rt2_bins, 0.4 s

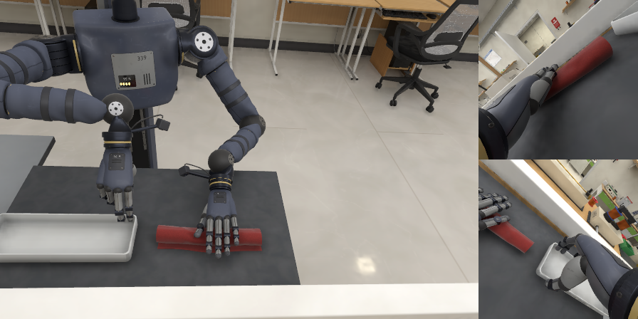R 544 -101 98, 0 -1 -100, 96 -26 0, 70, tips 15 5 124, 24 89 126, 6 89 125, -10 41 66, -21 39 60. L 633 88 -25, 46 -17 -87, -82 30 -49, 29, tips 55 -105 73, 27 -144 97, 5 -154 102, -17 -141 103, -40 -123 85. Base. Camera 1142 -124 739, -68 35 -65, 38 92 9

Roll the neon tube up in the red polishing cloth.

0 128 128 128 128 128 128 70 128 128 128 128 128 128 128 128 128 128 128 128 128 128 128 164 115 129 128 128 128 174 128 129 129 128 128 128 128 128 128 128 128 128 128 128 128 128 128 128
